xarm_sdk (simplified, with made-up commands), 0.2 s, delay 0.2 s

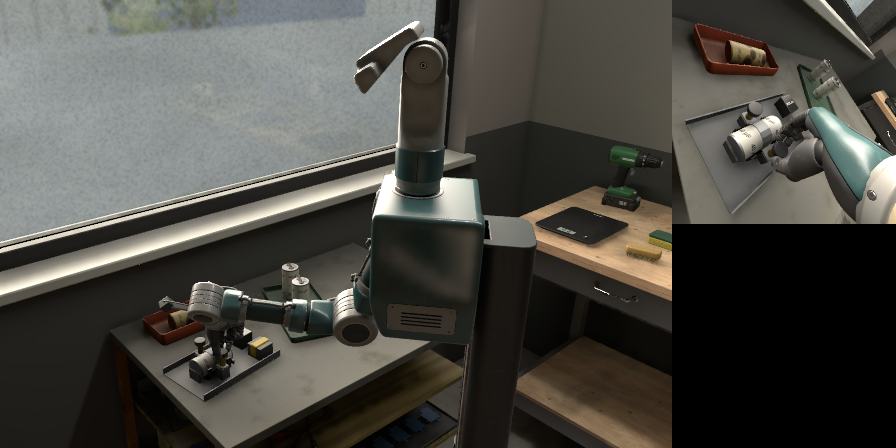R 499 -289 900, -1 -1 -100, -2 -100 1, 23, tips 16 28 124, 24 66 125, 6 66 126, -10 43 56, -22 41 51. Base. Camera 31 973 1800, 14 -91 -39, -99 -16 1
arm.set_servo_cartesian([499.4, -289.4, 899.7, 179.4, 0.3, -1.0])
arm.set_gripper_position(202)
arm.move_thumb(15.9, 27.9, 124.4)
arm.move_index(23.7, 65.8, 125.2)
arm.move_middle(6.0, 65.7, 125.5)
arm.move_ring(-9.8, 42.9, 55.6)
arm.move_little(-21.7, 41.4, 50.8)
base.move(0.0, 0.0, 0.0)

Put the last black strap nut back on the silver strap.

arm.set_servo_cartesian([499.5, -289.5, 902.9, 179.5, 0.4, 28.6])
arm.set_gripper_position(292)
arm.move_thumb(15.6, 22.4, 124.2)
arm.move_index(23.7, 70.6, 124.9)
arm.move_middle(6.0, 71.2, 125.1)
arm.move_ring(-9.8, 41.9, 57.1)
arm.move_little(-21.2, 39.5, 52.8)
